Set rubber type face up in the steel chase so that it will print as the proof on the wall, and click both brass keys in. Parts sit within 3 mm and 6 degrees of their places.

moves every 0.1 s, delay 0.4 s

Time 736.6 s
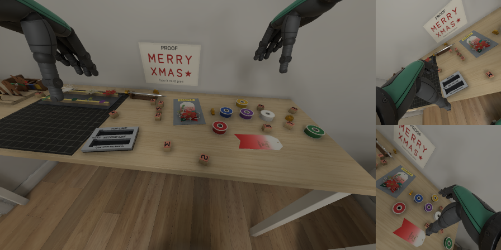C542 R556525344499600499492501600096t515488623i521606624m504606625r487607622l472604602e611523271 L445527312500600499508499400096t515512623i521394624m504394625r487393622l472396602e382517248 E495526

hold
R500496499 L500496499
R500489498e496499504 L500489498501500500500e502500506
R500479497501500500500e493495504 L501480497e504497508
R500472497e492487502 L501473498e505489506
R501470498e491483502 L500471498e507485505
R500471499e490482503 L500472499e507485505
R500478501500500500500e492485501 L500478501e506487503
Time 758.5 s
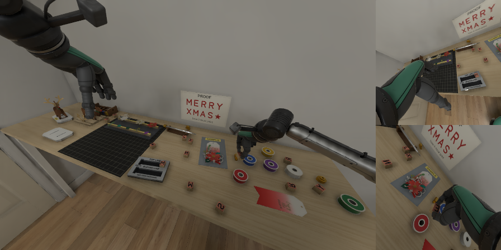C533 R549596343499600492503508600011t515529624i515566625m507545562r489542556l478542551e613564269 L444534328500600499508499400096t515512623i521394624m504394625r487393622l472396602e389538269 E495526

R434503502499504500500e445506532
R434504502499504500500e443502528
R434505502499504500500e442500522
R434507502499504501500e441499517
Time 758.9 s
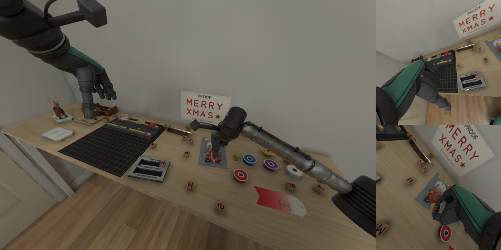C533 R522597344498599490510510599011t515530624i515566625m507545562r489542556l478542551e592573285 L444534328500600499508499400096t515512623i521394624m504394625r487393622l472396602e389538269 E495526

R435508502499503501500e443494513
R437510502500503501500e446487510
R445510502500502501500e452487506
R454511501
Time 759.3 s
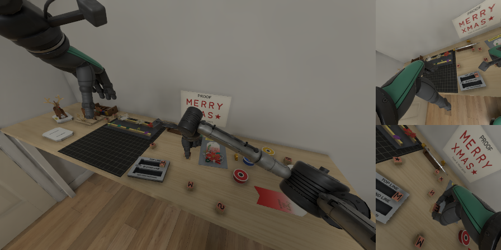C533 R495599346498599488515512598011t515530624i515566625m507545562r489542556l478542551e568572296 L444534328500600499508499400096t515512623i521394624m504394625r487393622l472396602e389538269 E495526

R467511501
R478508501
R490505501
R497502500
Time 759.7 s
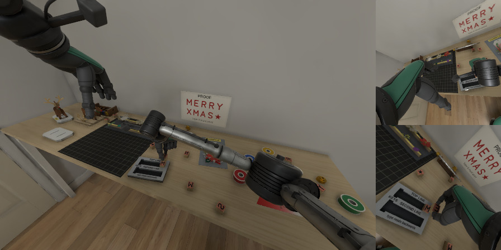C533 R472603346498599487518513597011t515530624i515566625m507545562r489542556l478542551e547568298 L444534328500600499508499400096t515512623i521394624m504394625r487393622l472396602e389538269 E495526

hold
hold
hold
R502504501500500499500
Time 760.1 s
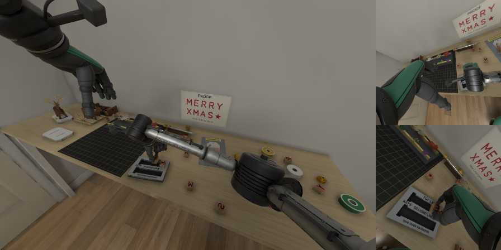C533 R466606347497599487518513597011t515530624i515566625m507545562r489542556l478542551e542568297 L444534328500600499508499400096t515512623i521394624m504394625r487393622l472396602e389538269 E495526

R504509503
R504511502
R503510501
R501508500
R501506500
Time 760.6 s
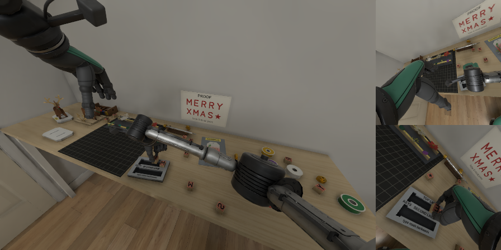C533 R466606347497599487518513597011t515530624i515566625m507545562r489542556l478542551e542568297 L444534328500600499508499400096t515512623i521394624m504394625r487393622l472396602e389538269 E495526

R501504501
R501502503501500500500
R501501501504500499500
R500501498507500499500
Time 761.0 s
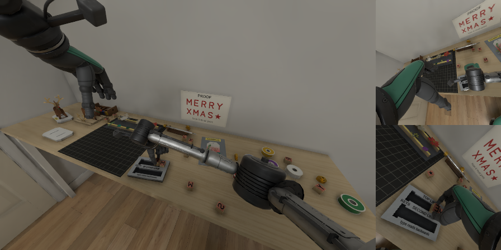C533 R467611347498599487518513597011t515530624i515566625m507545562r489542556l478542551e543570297 L444534328500600499508499400096t515512623i521394624m504394625r487393622l472396602e389538269 E495526

R500502497508500498500
R501503497508500498500
R502503497
R502503498502500500500
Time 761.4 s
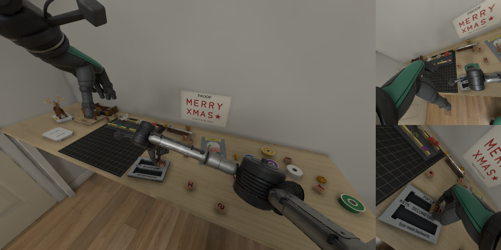C533 R468612348498599489518511598011t515529624i516565625m507545562r489542556l478542551e543571297 L444534328500600499508499400096t515512623i521394624m504394625r487393622l472396602e389538269 E495526

R501502499
hold
hold
hold
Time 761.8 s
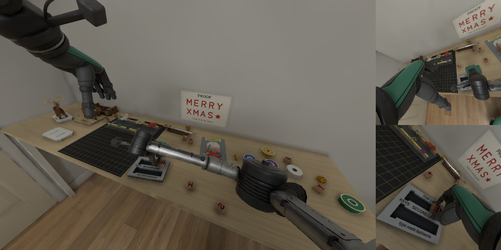C533 R468613347501600499518500598011t515529624i515565625m507545562r489542556l478542551e545572296 L444534328500600499508499400096t515512623i521394624m504394625r487393622l472396602e389538269 E495526

R500500500t500505499i500495499
Rt500499500i500499500
Ri500501500
Rt500499500i500502500
Rt500498500i500502500
Ri500502500
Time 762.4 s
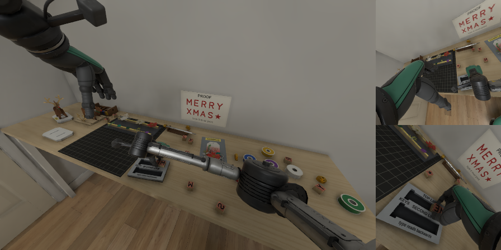C533 R468614347500600500518500598011t515529624i515566625m507545562r489542556l478542551e545573296 L444534328500600499508499400096t515512623i521394624m504394625r487393622l472396602e389538269 E495526

hold
Rt500498500m500499505r500500503l500499504
R500495499m500499506r500499504l500499503
R500487499m499501507r500498507l501498506
R507483500500499500500t500496500i500503500m499500506r500500504l500500503e509492505
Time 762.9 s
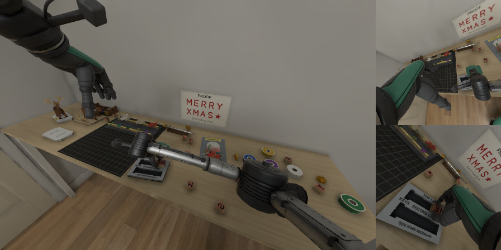C533 R468614347500600500518500598015t515526624i515569625m507545562r489542556l478542551e545573296 L444534328500600499508499400096t515512623i521394624m504394625r487393622l472396602e389538269 E495526

R520484501500497500500m500500502r500500504l500501503
R537488502500494500500m500500502l500500502
R551490502500489500500m500500502r500500502l501500502
R560492502500486500500m500500503e568499493
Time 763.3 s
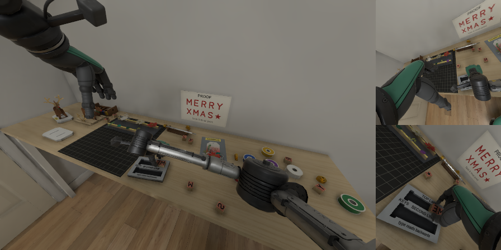C533 R468610347500600500518500598017t515525624i515569625m506544569r490541562l478540555e545572296 L444534328500600499508499400096t515512623i521394624m504394625r487393622l472396602e389538269 E495526

R565494502499484500500m500500502r500499501l501500501e572495487
R566495503499483499500e571493480
R566496503499482499500m500500501r500499501l500499501e568491473
R565497503500482500500e564487468
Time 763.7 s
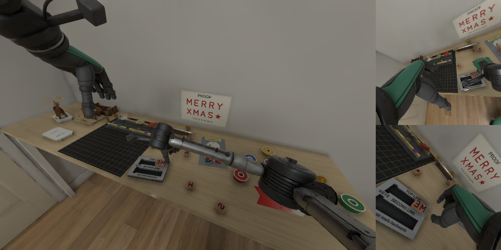C533 R484606348500600500507500600022t515521624i515572625m506544572r490541564l478540558e560571297 L444534328500600499508499400096t515512623i521394624m504394625r487393622l472396602e389538269 E495526

R566497503500483500500
R566499502499483500500
R566498503499483500500l501500500
R566499503499483500500
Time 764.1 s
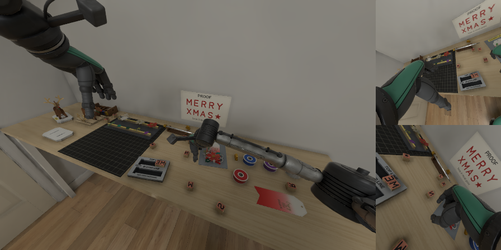C533 R514604349500600500479500598022t515521624i515572625m506544574r490540566l478539559e595567286 L444534328500600499508499400096t515512623i521394624m504394625r487393622l472396602e389538269 E495526

R566499503500483500500
R566500502500483500500
R566501503500483500500
R565501503500483500500
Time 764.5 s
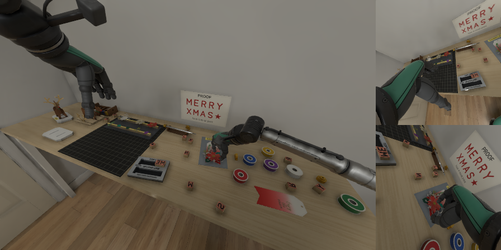C533 R542603350500600500456500590022t515521624i515572625m506544574r490540566l479539559e614559270 L444534328500600499508499400096t515512623i521394624m504394625r487393622l472396602e389538269 E495526

R565502503499483499500
R565501503499484499500
R565502503500485500500
R565503503500486500500e499498502
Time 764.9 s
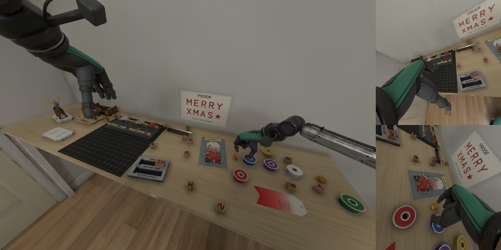C533 R565603351500600500439500579022t515521624i515572625m506544574r490540566l479539559e621553260 L444534328500600499508499400096t515512623i521394624m504394625r487393622l472396602e389538269 E495526

R564504502500487500500e496501510
R559504503500489500500
R552505503500493499500
R540505502500496499500
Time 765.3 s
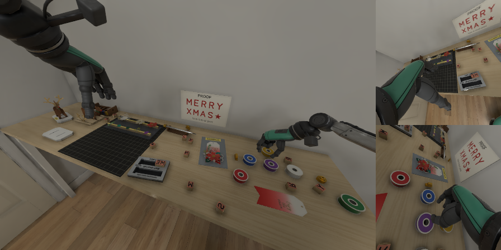C533 R596604352500600500422500563022t515521624i515572625m506544574r490540566l479539559e623551256 L444534328500600499508499400096t515512623i521394624m504394625r487393622l472396602e389538269 E495526

R528505501
R516503500
R507501500
R502500500
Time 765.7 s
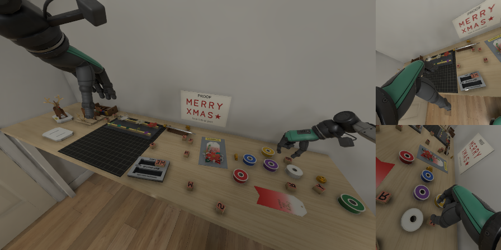C533 R616606353499600500416499554022t515521624i515572625m506544574r490540566l479539559e621553261 L444534328500600499508499400096t515512623i521394624m504394625r487393622l472396602e389538269 E495526

hold
hold
hold
R500505501500501500500
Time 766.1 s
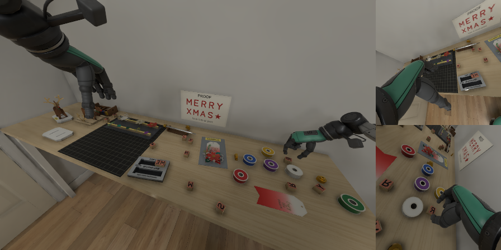C533 R622607353500600500415500553022t515521624i515572625m506544574r490540566l479539559e619554264 L444534328500600499508499400096t515512623i521394624m504394625r487393622l472396602e389538269 E495526

R501510502
R501514502500501500500
R501514501t500502500i500498500
R499512500t500505500i500496500
R499509500i500496500
R500505500t500504500i500496500
